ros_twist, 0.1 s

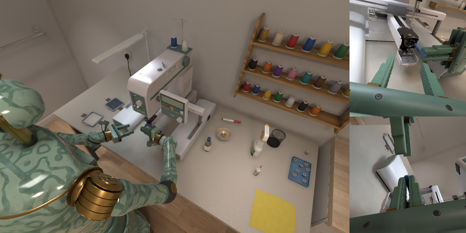R 492 -2 155, 10 99 -10, 18 8 98, 7. L 452 66 161, 88 -41 -25, -42 -91 2, 50. Base. Camera 11 -520 1014, 58 35 -74, 51 -86 -1

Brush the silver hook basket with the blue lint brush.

right_twist: {linear: {x: 0.030, y: -0.006, z: -0.007}, angular: {x: 0.00, y: 0.00, z: 0.00}}
right_gripper: {position: 0.000}
left_twist: {linear: {x: 0.000, y: 0.000, z: 0.000}, angular: {x: 0.00, y: 0.00, z: 0.00}}
left_gripper: {position: 0.050}
cmd_vel: {linear: {x: 0.000, y: 0.000}, angular: {z: 0.00}}
